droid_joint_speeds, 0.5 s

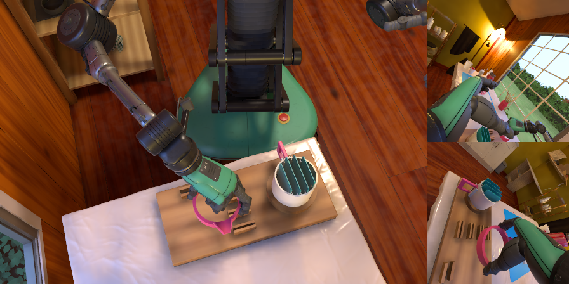R joints 65 36 -51 86 74 -67 -45, 605 -107 873, 24 -8 -97, 24 97 -2, 91, tips 15 -5 125, 24 102 125, 6 101 125, -10 42 57, -22 41 51. L joints 11 21 31 142 74 -66 59, 439 216 1142, 35 -93 -13, -93 -33 -17, 96, tips 15 12 123, 21 -106 124, 4 -106 125, -13 -107 122, -28 -104 102. Torso joints 215. Camera 880 -89 1716, -44 -3 -90, 0 100 -3

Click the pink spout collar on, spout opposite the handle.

[0.17, -0.25, -0.16, 0.19, -0.22, -0.09, 0.51, 0.21, 0.000, 0.000, 0.000, 0.000, 0.000, 0.000, 0.000, 0.000, 0.000, 0.000, 0.000, 0.000, 0.000, 0.000, 0.000, 0.00, 0.00, 0.00, 0.00, 0.00, 0.00, 0.00, 0.00, 0.000, 0.000, 0.000, 0.000, 0.000, 0.000, 0.000, 0.000, 0.000, 0.000, 0.000, 0.000, 0.000, 0.000, 0.000, 0.000]
